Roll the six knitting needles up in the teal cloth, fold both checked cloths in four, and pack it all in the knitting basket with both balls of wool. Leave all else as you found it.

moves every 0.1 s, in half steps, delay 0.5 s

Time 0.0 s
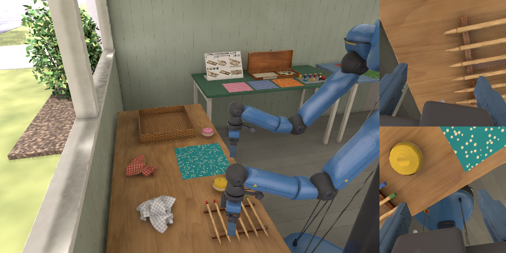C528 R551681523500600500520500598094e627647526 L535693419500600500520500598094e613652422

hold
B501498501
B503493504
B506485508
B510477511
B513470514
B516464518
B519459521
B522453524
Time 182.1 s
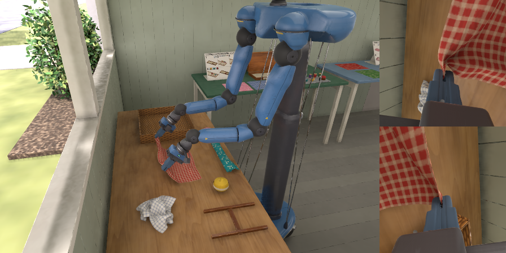C528 R443701592433573486429432484002e557648625 L460701513433573485571568515002e578648526

R464510493500500496500 L462510492501500498500
R471510493 L471508493500500496500
R479506496 L479506496
R489502498 L489502498
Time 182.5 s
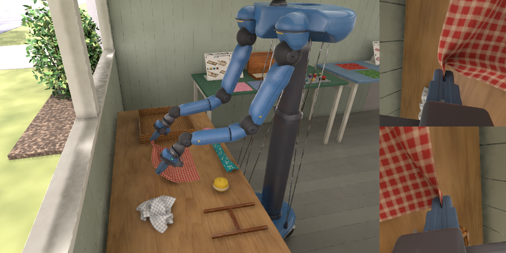C528 R435705591435575486427433484002e548645623 L452705511435575486573566516002e568645525

hold
hold
hold
R500498500501500498500
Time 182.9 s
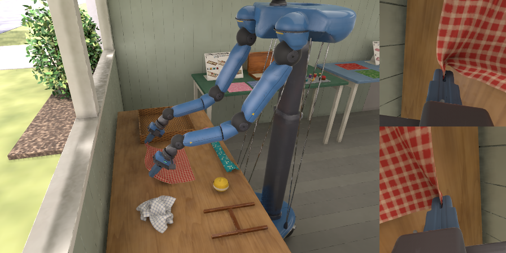C528 R427708589437576486425436484002e537640620 L444708510437577486575564516002e557639524

R500500500
hold
hold
hold
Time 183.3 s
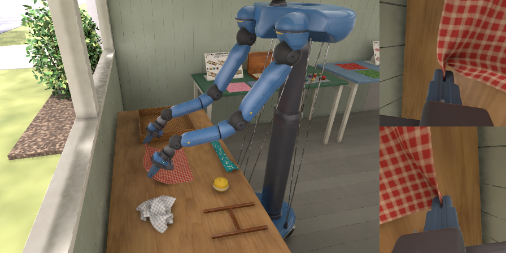C528 R425709589437576486425435484002e535639619 L443708510437577486575564516002e555638524

hold
hold
R505494503 L506494502
R513488506 L513488501
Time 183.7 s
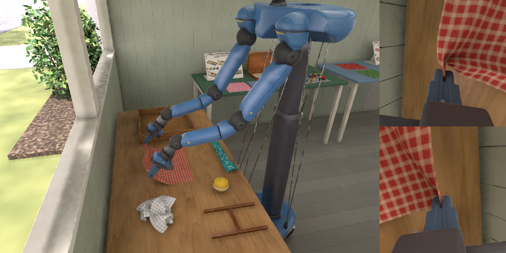C528 R425709589437577487425436483002e535638619 L443708510437577486575564516002e555638524

R518482509 L519484503
R523480512 L524480504
R526478512 L528478504
R527478513 L529478502
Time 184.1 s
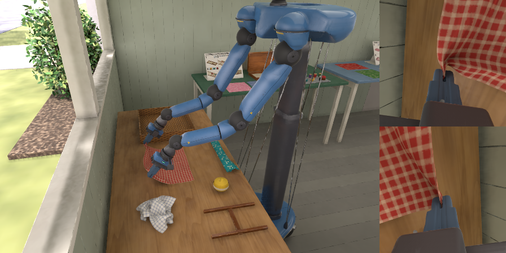C528 R425708589437577487425436483002e535639619 L443708510437577486575564516002e555638524

R528482511 L530482505
R530486510 L530486505
R531490508 L532490506
R533492507 L533492507
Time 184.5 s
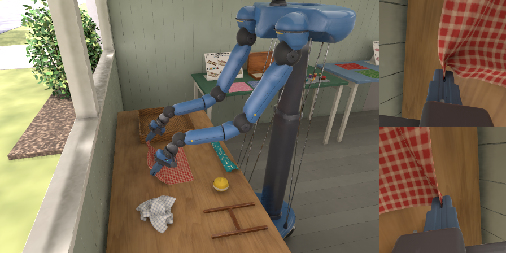C528 R430705591438577487425436483002e540642621 L447704510437577486575564516002e561641524

R538494508 L537494509
R540496509 L540496509
R541496510 L541496507
R540496509 L540496509
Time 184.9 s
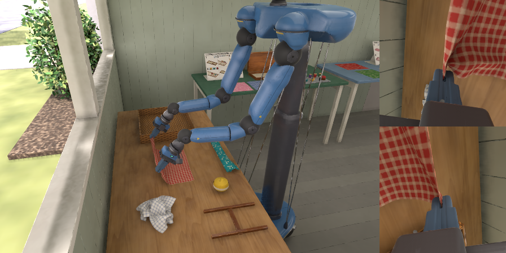C528 R436701593437577487425436483002e548645624 L454701511437577486575564516002e569645525

R538498508 L540498509
R536498507 L538500508
R536502507 L533502507
R533506507 L532504506
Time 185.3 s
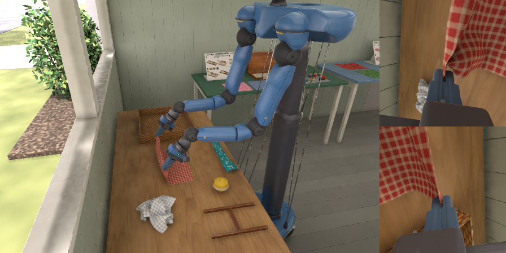C528 R445700595437577487425436483002e557648626 L463699513437577486575564516002e578648526

R531510508 L532510506
R529514507 L532516506
R530518505 L529518507
R528522504 L527522506
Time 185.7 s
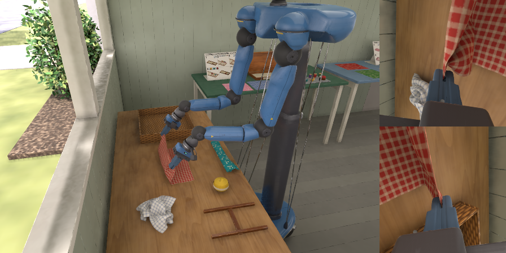C528 R453699597437577487425436483002e565650628 L471699515437577486575564516002e587650527

R527524506 L527524506
R526524507 L527524506
R527524506 L527524506
R526524505 L525522506
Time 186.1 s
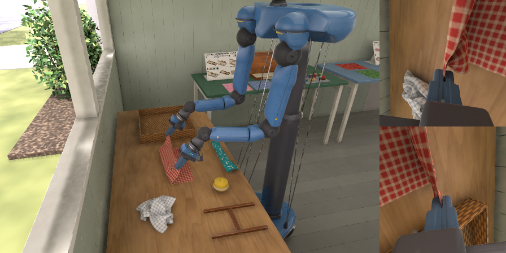C528 R460702599437577487425436483002e572651630 L478702517437577486575564516002e594651527

R525526506 L526524505
R525526506 L526528505
R526528505 L525530506
R526530505 L525530506
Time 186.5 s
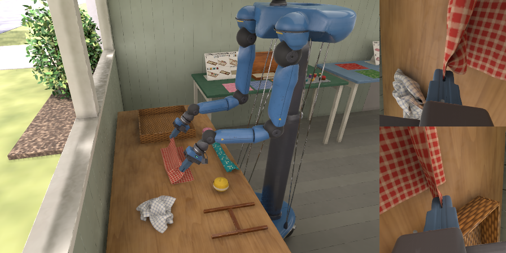C528 R466707600437577487425436483002e578651632 L484707518437577486575564516002e600651527

R523530505 L523528505
R521528504 L521528504
R517522504 L517522504
R512514503 L513516501
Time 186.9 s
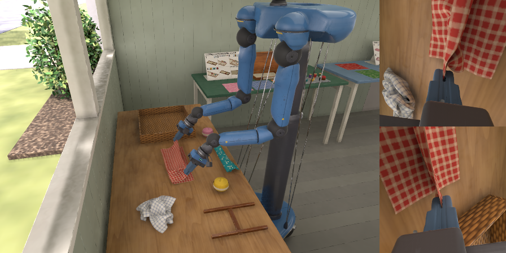C528 R472713601438577487425436483002e582651634 L490713519437577486575564516002e604651527

R506508502
L500502500
hold
hold
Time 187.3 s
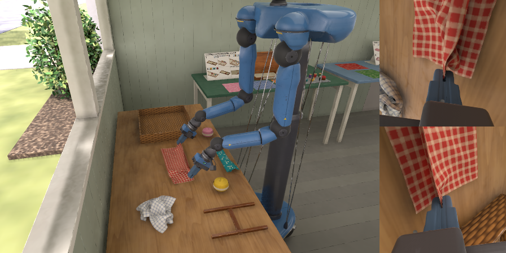C528 R477720602437577487425436483002e586651635 L495719520437577486575564516002e608651527

hold
R502502501 L498502499
R502504501 L498504496
R502506501 L498504496
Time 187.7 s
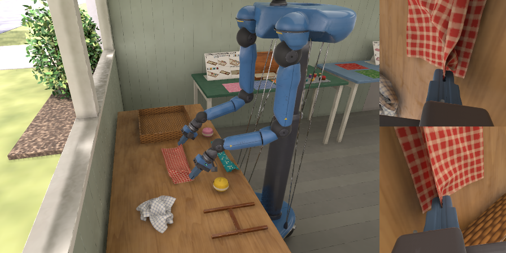C528 R478721603437577487425436483002e586651635 L496721520437577486575564516002e609651527

R500504500500500500516 L497504498500500500516
hold
R500500500
L501500498
hold
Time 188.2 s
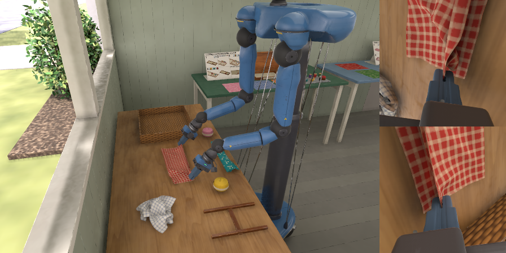C528 R478722603438577487425436483002e586651635 L495721520437577486575564516002e608651527

hold
hold
R506498502 L504498500
R512494503 L513496499
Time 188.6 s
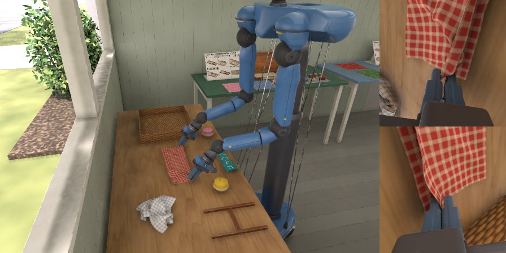C528 R478722603438577487425436483013e586651635 L495722520437577486575564516015e607651527

R520490506499500497500 L521492497501500498500
R525488506 L525490497502500497500
R525484506502500497500 L525488497500500496500
R520482506500500496504 L524484496500500496504
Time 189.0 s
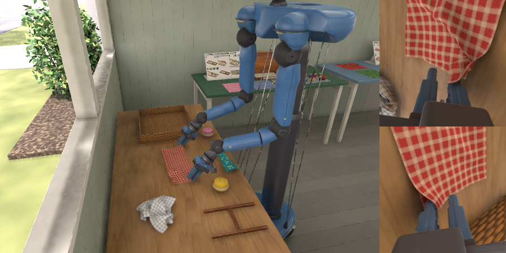C528 R478722603438577487425436483018e586651635 L495722520437577486575564516018e607651527

R511476502500500493500 L519478496502500494500
R508472498502500489508 L514472497502500489508
R506464494504500486500 L513464499503500485500
R507458493505500482511 L514456497504500483504
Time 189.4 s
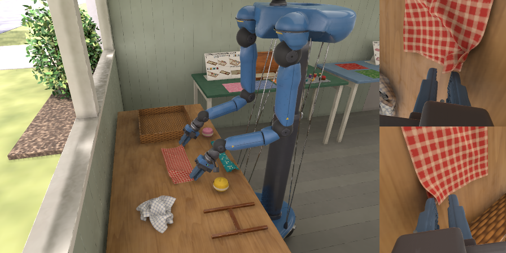C528 R482720604439578486424437484018e590650636 L499721519438578487576563517018e612651527

R507454493505500482500 L513452499505500482500
R507456493504500483504 L510454499503500481504
R504464493503500485500 L508462498503500485500
R503474495503500488500 L506472499502498489500
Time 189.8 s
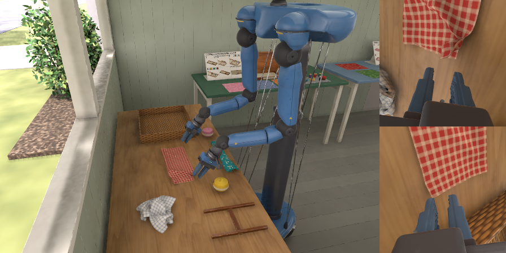C528 R485715604443581487421441483019e593650637 L504716519443581488579559517026e615650528

R502486497 L503486499
hold
hold
hold
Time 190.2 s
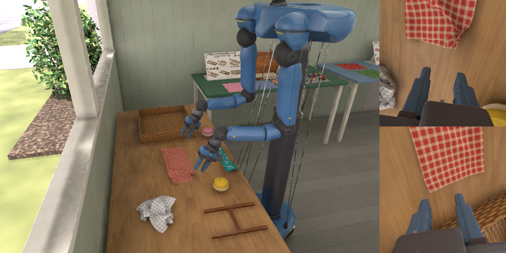C528 R487705603454588490414453481034e589651636 L507706518454588490586547519034e613651528

L500498500
B500504500
B503515499
B506530499
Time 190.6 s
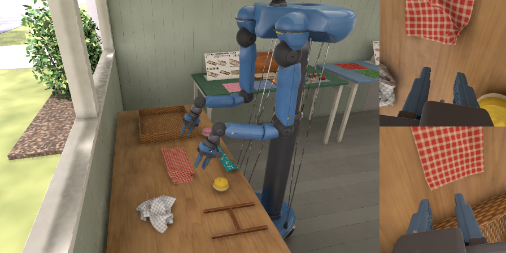C528 R488702602459591491411458481034e587651635 L507702518459591491588542520034e612651528

B508542499
B509547498
B509546498
B507538499
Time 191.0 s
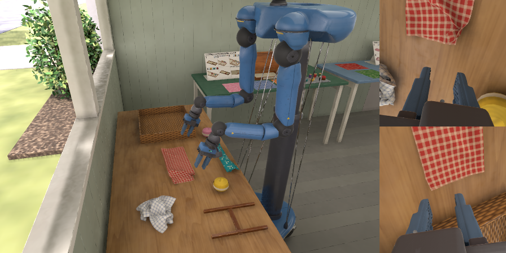C528 R488702602459591491411458481034e587651635 L507702518459591491588542520034e612651527

B504525499
hold
hold
hold
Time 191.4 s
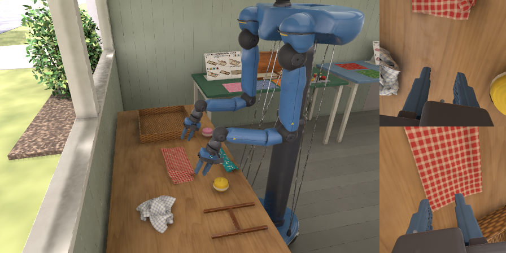C528 R488702585459591491411458481034e587651618 L507702501458591491588543519034e612651510

hold
hold
hold
hold
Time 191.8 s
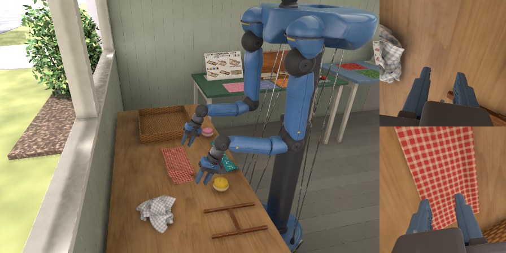C528 R489702572459591492411458481034e588651606 L508702488458591492588542519034e612651498

hold
L501498506
hold
hold
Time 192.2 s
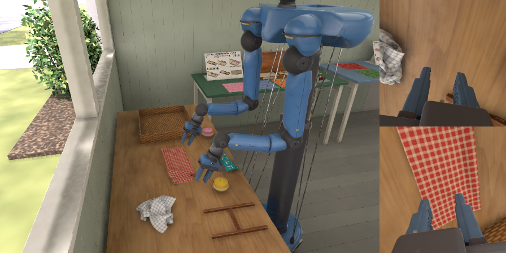C528 R489702575459591491411458481034e588651607 L508702491458591491589543519034e612651499

R499500490499506497500 L499500497
R500502486498510496500
R498502484498514496500
R496502483497516493500
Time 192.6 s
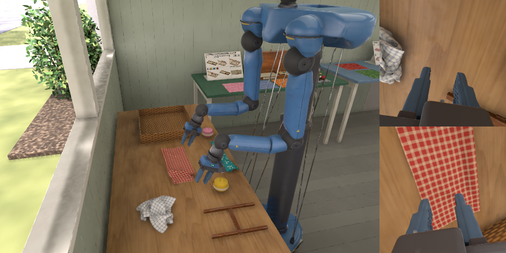C528 R489702574459591492411458481034e588651607 L508702490458591491588542519034e612651499

R497504479495518492500
R499506476494522491500
R497504472494524491500
R498504470495524490500
